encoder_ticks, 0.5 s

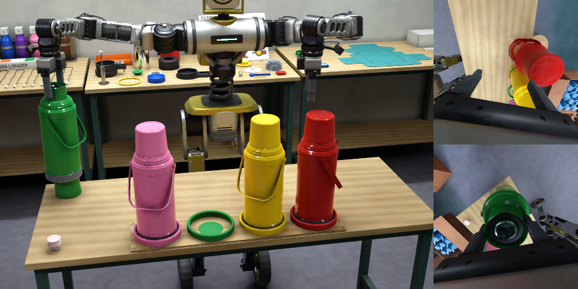R joints 69 108 -59 90 -84 100 95, 252 -609 389, 2 -1 -100, -93 36 -3, 74. L joints 105 40 -90 87 -79 100 -55, 488 201 410, 1 0 -100, 97 -22 1, 97. Torso joints 467. Base. Camera 2063 -329 973, -90 13 -41, 15 99 -1
2833,3280,1382,3068,1098,3185,3127,74,3242,2501,1027,3035,1146,3188,1421,97,467,0,0,2048

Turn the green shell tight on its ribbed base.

2817,3179,1494,3048,1063,3292,3270,64,3241,2502,1026,3036,1145,3186,1421,97,468,0,0,2048
